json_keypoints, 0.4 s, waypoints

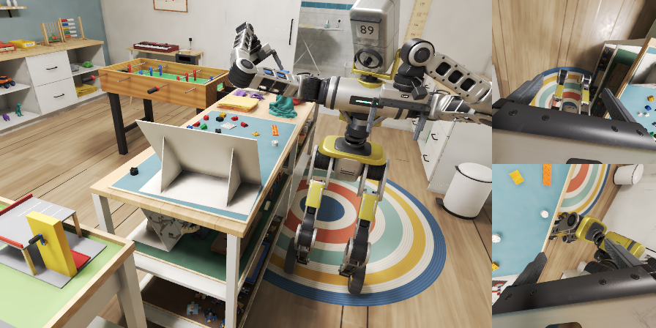R -43 -409 348, -14 56 -82, -61 60 51, 110. L 398 67 347, 0 0 -100, 0 -100 0, 110. Base. Camera 1272 -70 667, -83 -27 -50, -34 94 5
{"right": {"points": [-26.4, -476.6, 445.7, -3.0, -448.6, 314.2, -82.3, -370.2, 381.0]}, "left": {"points": [398.0, 66.9, 466.7, 397.9, 1.9, 346.7, 398.0, 131.9, 346.7]}, "base": [0.0, 0.0, 0.000]}

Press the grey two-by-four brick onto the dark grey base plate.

{"right": {"points": [8.1, -515.8, 468.6, 48.8, -547.0, 342.1, -46.2, -459.4, 356.8]}, "left": {"points": [397.9, 67.0, 466.6, 397.9, 1.9, 346.6, 397.9, 131.9, 346.6]}}
